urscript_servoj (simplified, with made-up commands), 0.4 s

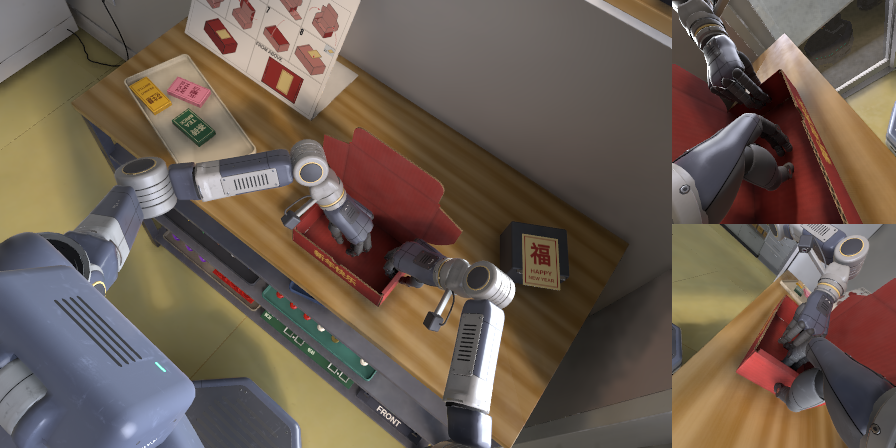R joints 35 64 -71 66 99 -75 -70, 537 -99 862, 2 14 -99, 0 99 14, 4, tips 15 36 123, 23 55 123, 6 56 123, -10 44 56, -22 42 51. L joints 26 61 -72 71 82 -69 -47, 528 31 837, 1 1 -100, -14 99 1, 14, tips 12 -31 123, 23 -59 124, 6 -60 124, -10 -42 58, -21 -41 53. Torso joints 533. Base. Camera 104 -196 1889, 38 23 -89, 65 -76 8
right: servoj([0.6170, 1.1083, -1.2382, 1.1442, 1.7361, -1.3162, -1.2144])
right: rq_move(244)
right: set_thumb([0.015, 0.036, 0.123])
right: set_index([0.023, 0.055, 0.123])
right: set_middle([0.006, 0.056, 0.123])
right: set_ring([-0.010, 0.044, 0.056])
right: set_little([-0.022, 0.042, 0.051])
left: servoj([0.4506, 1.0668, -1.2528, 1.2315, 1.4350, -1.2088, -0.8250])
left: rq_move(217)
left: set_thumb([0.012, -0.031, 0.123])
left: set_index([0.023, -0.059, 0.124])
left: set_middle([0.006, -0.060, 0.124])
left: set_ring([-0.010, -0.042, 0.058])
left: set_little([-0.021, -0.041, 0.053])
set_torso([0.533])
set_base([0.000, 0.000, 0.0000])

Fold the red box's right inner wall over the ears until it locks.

right: servoj([0.5980, 1.0865, -1.2522, 1.1035, 1.7314, -1.3110, -1.2360])
right: rq_move(255)
right: set_thumb([0.018, 0.056, 0.116])
right: set_index([0.022, 0.050, 0.121])
right: set_middle([0.005, 0.051, 0.121])
right: set_ring([-0.010, 0.042, 0.057])
right: set_little([-0.021, 0.042, 0.051])
left: servoj([0.4446, 1.0441, -1.2561, 1.2047, 1.4435, -1.1948, -0.8557])
left: rq_move(204)
left: set_thumb([0.017, -0.030, 0.125])
left: set_index([0.024, -0.065, 0.125])
left: set_middle([0.006, -0.063, 0.125])
left: set_ring([-0.010, -0.040, 0.063])
left: set_little([-0.021, -0.040, 0.058])
set_torso([0.530])
